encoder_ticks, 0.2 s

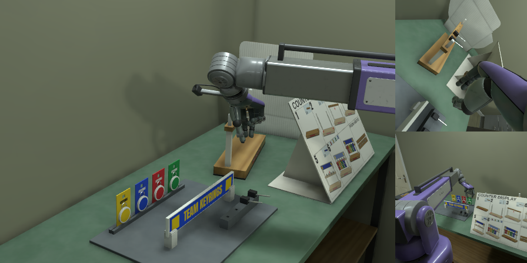R joints -18 91 169 -36 -107 94, 659 87 188, -17 -2 -99, 9 -100 0, 24, tips 15 28 122, 23 67 123, 6 67 123, -8 31 78, -18 32 70. Torso joints 694. Base. Camera 79 1247 697, 50 -79 -36, -84 -54 2
1845,3087,169,1642,836,3115,24,15,28,122,23,67,123,6,67,123,-8,31,78,-18,32,70,694,0,0,2048

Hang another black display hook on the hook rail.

1799,3056,163,1673,818,3203,24,15,28,122,23,67,123,6,67,123,-8,31,78,-18,33,71,694,0,0,2048
